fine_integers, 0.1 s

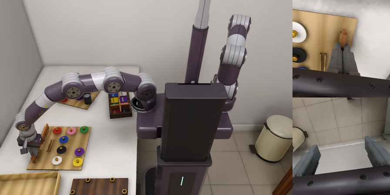R 308 -273 113, 0 0 -100, 0 100 0, 94. L -97 725 71, 0 10 -100, 6 99 10, 5. Base. Camera -809 193 1072, 74 -1 -67, -1 -100 1
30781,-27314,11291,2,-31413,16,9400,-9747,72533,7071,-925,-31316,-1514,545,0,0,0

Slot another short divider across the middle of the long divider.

30784,-27318,11287,2,-31402,-7,9400,-6467,69783,9354,-2867,-31145,-1292,44,-3,-1,0
